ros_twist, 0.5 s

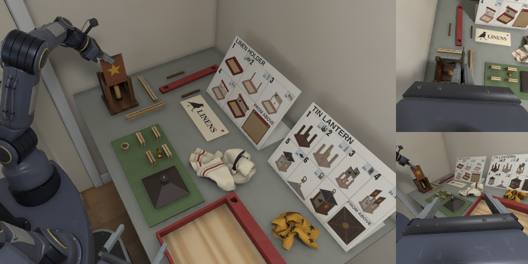R 302 -288 1081, 75 63 -18, 64 -77 -5, 110. L 467 453 1077, 62 0 -78, 2 -100 2, 6. Base. Camera 278 -626 1860, 31 57 -76, 88 -48 0

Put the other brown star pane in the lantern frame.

right_twist: {linear: {x: 0.000, y: 0.000, z: 0.000}, angular: {x: 0.00, y: 0.00, z: 0.00}}
right_gripper: {position: 0.110}
left_twist: {linear: {x: 0.003, y: -0.004, z: -0.072}, angular: {x: 0.04, y: 0.01, z: 0.01}}
left_gripper: {position: 0.000}
cmd_vel: {linear: {x: 0.000, y: 0.000}, angular: {z: 0.000}}
